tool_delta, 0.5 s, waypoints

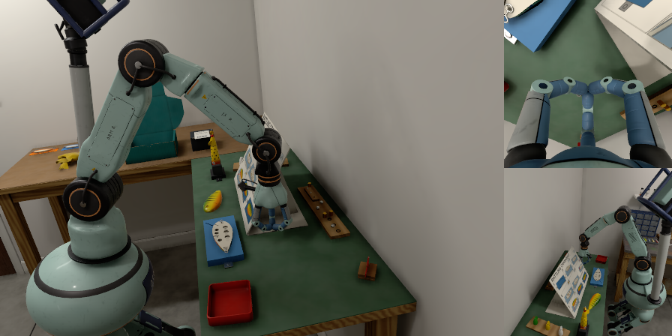R 1 564 868, -2 100 5, 89 0 46, 3, tips 0 -9 132, 8 5 134, -8 5 133. Base. Camera 625, -4 40 92, 99 10 0

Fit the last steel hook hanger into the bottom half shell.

R569402506498496591497t500502499i493497494m505498497
